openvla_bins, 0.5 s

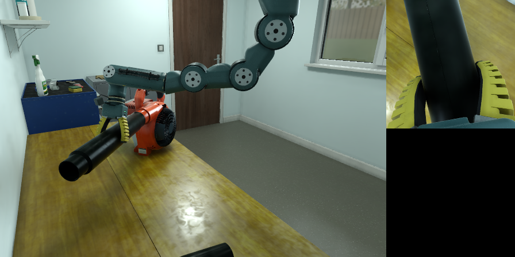R -299 46 952, -8 99 -10, -98 -6 19, 76. Camera 584, 0 -94 -34

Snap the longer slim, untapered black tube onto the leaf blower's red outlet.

124 125 136 128 129 128 184
